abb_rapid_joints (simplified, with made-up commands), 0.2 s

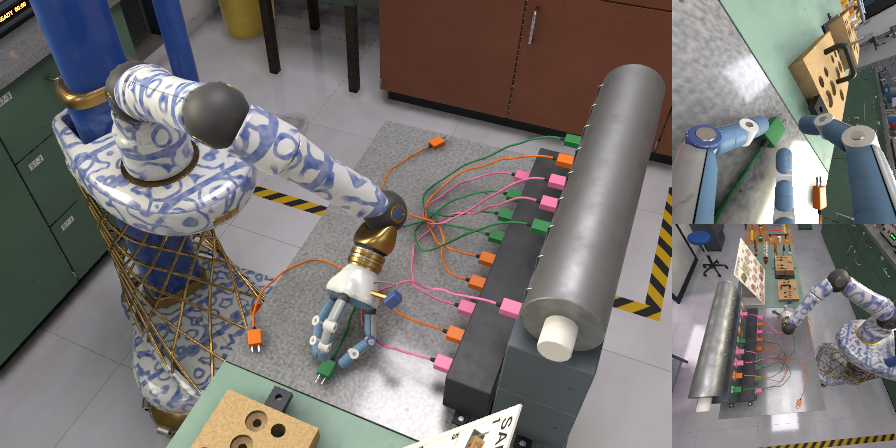R joints 4 64 38 90 82 -89 25, 617 -12 832, 34 -80 -49, -70 -57 44, 35, tips 0 -26 146, 22 12 146, -22 13 147. Torso joints 494. Base. Camera 1103 -331 1754, -55 40 -73, 64 77 -6
MoveAbsJ [3.8,64.4,37.6,90.5,81.9,-89.2,24.5], v10, fine, tool0;
g_MoveTo 35.0;
Set_thumb [0.0,-25.8,146.0];
Set_index [21.9,12.5,146.3];
Set_middle [-22.1,12.9,146.6];
Set_torso [493.6];
Set_base [0.0,0.0,0.0];

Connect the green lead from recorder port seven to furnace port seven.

MoveAbsJ [4.0,65.6,36.6,89.9,80.8,-88.2,25.1], v80, fine, tool0;
Set_thumb [0.0,-25.9,145.9];
Set_index [21.5,12.2,146.5];
Set_middle [-22.5,13.1,146.8];
